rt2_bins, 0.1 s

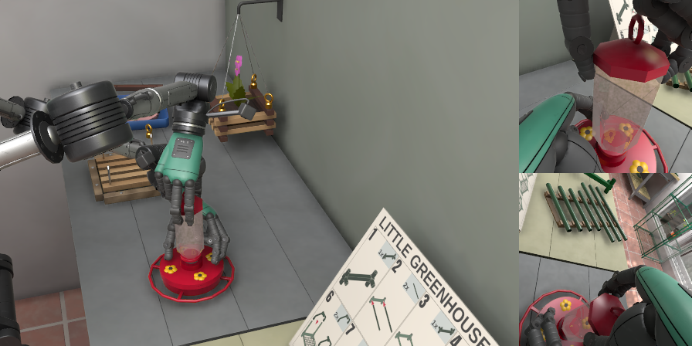R 488 -139 166, 0 4 -100, -53 -85 -3, 47, tips 20 17 124, 25 78 125, 6 80 125, -10 43 56, -22 41 51. L 492 -135 50, -30 -60 -75, -85 52 -8, 78, tips 16 2 124, 23 -93 125, 7 -91 125, -10 -40 66, -22 -39 59. Base. Camera 234 -1127 881, 31 79 -53, 93 -36 2

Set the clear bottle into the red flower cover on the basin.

0 128 128 128 127 129 88 170 127 128 128 128 128 128 128 128 128 128 128 128 128 128 128 128 128 128 128 128 128 56 128 128 128 128 128 128 127 127 128 128 128 128 128 128 128 128 128 128
